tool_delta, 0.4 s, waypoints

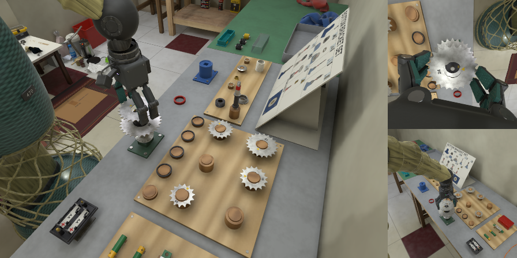R -154 405 461, -1 100 1, -65 -1 76, 97. Camera 546, -1 73 68, 100 1 0

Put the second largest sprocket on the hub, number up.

R500500508500500501487
